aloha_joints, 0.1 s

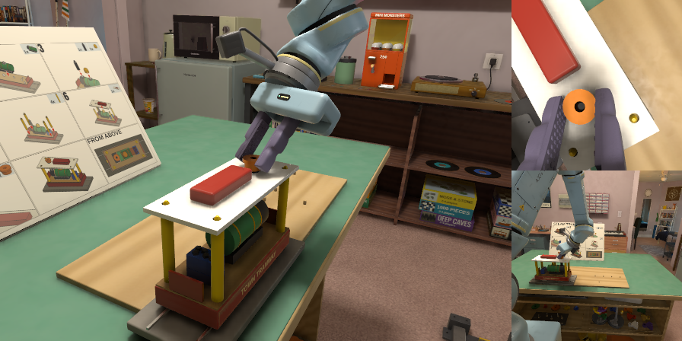R joints 23 31 6 119 -108 -52 -121, 519 -27 154, 24 59 -77, 93 -37 0, 24. Torso joints 506. Camera 326 352 295, 40 -84 -36, -89 -45 4
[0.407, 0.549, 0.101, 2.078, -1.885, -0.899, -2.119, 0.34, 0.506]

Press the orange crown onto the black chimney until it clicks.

[0.402, 0.569, 0.102, 2.084, -1.877, -0.868, -2.150, 0.22, 0.505]
